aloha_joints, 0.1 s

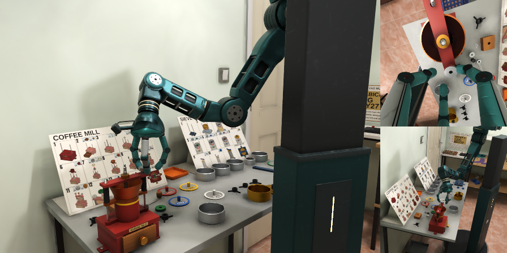R joints -83 25 92 39 -102 118, 67 445 213, 1 1 -100, 93 -37 0, 42, tips 0 -25 153, 33 19 155, -22 13 152. Torso joints 795. Base. Camera -767 575 481, 94 -29 -18, -30 -95 -2
[-1.450, 0.431, 1.614, 0.684, -1.774, 2.059, 0.28, 0.000, -0.025, 0.153, 0.033, 0.019, 0.155, -0.022, 0.013, 0.152, 0.795, 0.000, 0.000, 0.000]

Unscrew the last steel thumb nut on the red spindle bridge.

[-1.428, 0.472, 1.541, 0.695, -1.769, 2.022, 0.23, 0.000, -0.026, 0.153, 0.022, 0.012, 0.152, -0.022, 0.013, 0.152, 0.795, 0.000, 0.000, 0.000]
